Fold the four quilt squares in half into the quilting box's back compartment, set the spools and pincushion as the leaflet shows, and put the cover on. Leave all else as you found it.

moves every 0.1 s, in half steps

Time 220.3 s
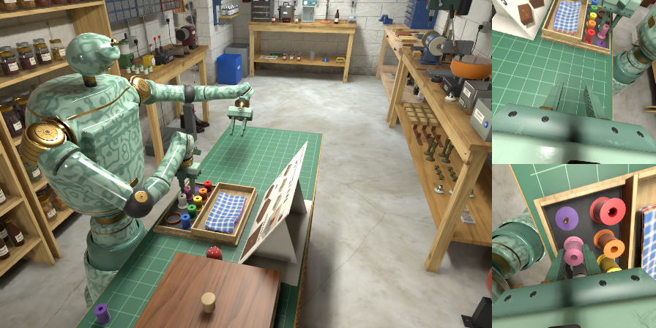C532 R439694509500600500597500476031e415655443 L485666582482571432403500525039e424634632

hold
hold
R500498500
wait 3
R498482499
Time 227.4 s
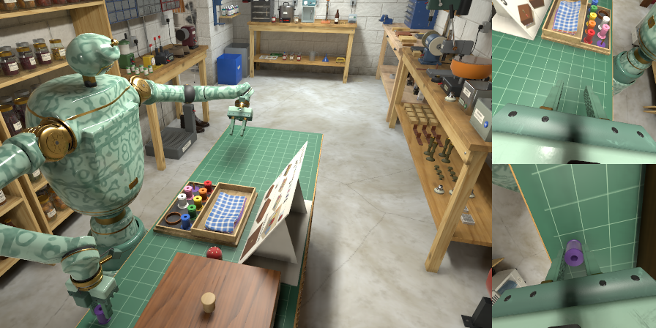C532 R403698380500600500597500476031e338610376 L485666582482571432403500525039e424634632

R498500499500500500497
hold
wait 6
R498482499
R498460499
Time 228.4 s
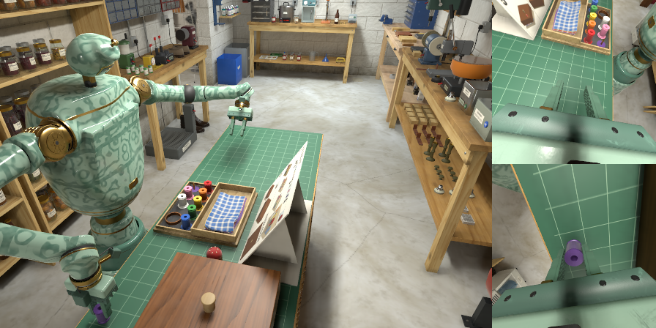C532 R402696379500600500597500476030e338609376 L485666582482571432403500525039e424634632

R500440500
R502432505
R508426527
R515432553
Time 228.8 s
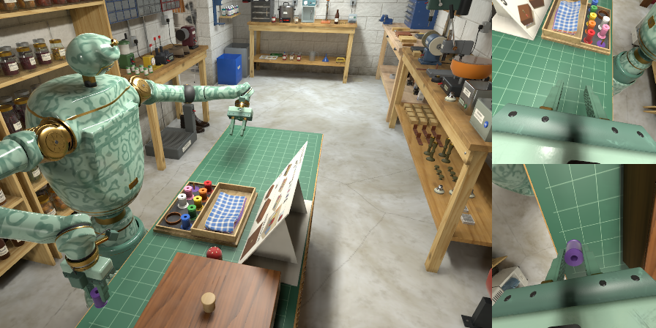C532 R404682383500600500597500476030e336601377 L485666582482571432403500525039e424634632

R519454571
R521482579
R522498582
R524500583
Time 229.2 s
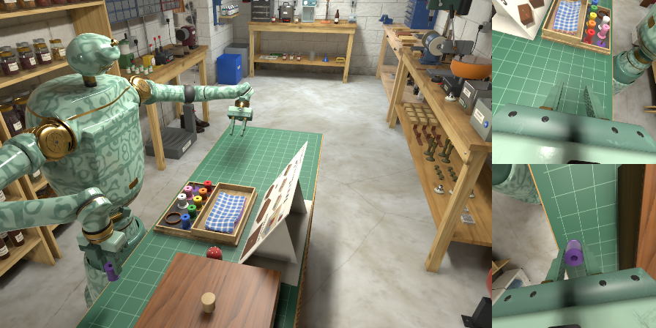C532 R408678399500600500597500476030e339610376 L485666582482571432403500525039e424634632

R525498584
R526498587
R527498589
R527498594
